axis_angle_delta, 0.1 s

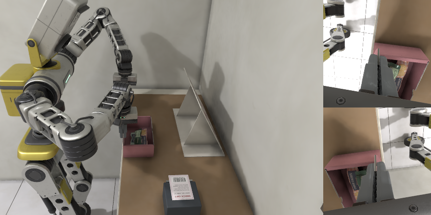R 341 -158 170, 0 9 -100, -100 -9 -1, 2. L 340 149 171, 0 -9 -100, 100 -9 1, 2. Base. Camera 391 -981 808, 10 85 -52, 99 -9 6

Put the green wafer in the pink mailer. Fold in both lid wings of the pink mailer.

right position: 1.2 0.3 0.0; rotation: 0.00 0.00 1.00 14.5; gripper: 0.1
left position: 1.2 -0.4 0.0; rotation: 0.00 0.00 -1.00 14.6; gripper: 0.2
base: 0.0 0.0 0.0
